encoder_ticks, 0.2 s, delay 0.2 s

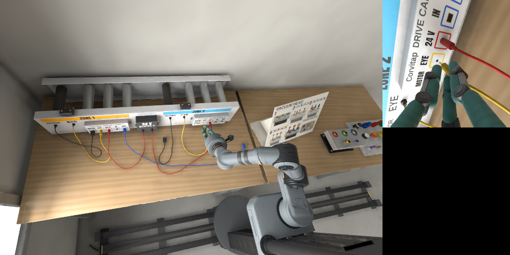R joints 5 -80 36 102 -91 64 -40, 555 357 75, 81 2 -58, -28 -87 -41, 15. Torso joints 654. Base. Camera 119 667 1004, 43 -21 -88, -15 -98 16
2109,1136,2452,3205,1015,2771,1589,15,654,0,0,2048

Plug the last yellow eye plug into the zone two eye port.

2108,1151,2457,3194,1014,2762,1581,0,654,0,0,2048
